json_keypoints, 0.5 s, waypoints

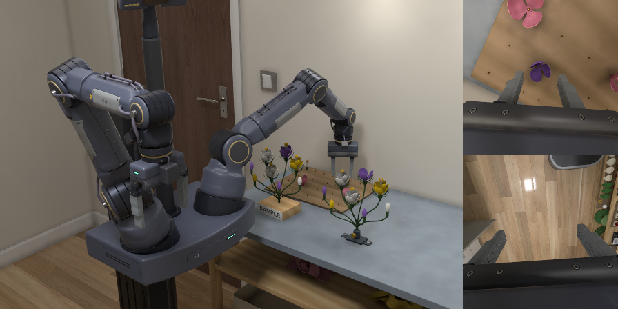R 359 -336 416, 0 0 -100, 0 100 0, 110. L 125 749 74, 0 0 -100, -86 -50 0, 53. Base. Camera 1239 -1063 973, -63 68 -36, 74 67 -4
{"right": {"points": [358.7, -336.5, 535.8, 358.5, -401.4, 415.7, 358.6, -271.4, 415.8]}, "left": {"points": [124.9, 749.3, 193.6, 93.7, 731.1, 73.5, 156.6, 767.6, 73.7]}, "base": [0.0, 0.0, 0.000]}

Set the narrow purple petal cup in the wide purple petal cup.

{"right": {"points": [359.0, -337.4, 535.5, 358.8, -402.1, 415.3, 358.9, -272.1, 415.6]}, "left": {"points": [125.4, 749.0, 180.3, 97.7, 733.0, 60.2, 153.7, 765.4, 60.3]}, "base": [0.1, -0.1, 0.000]}
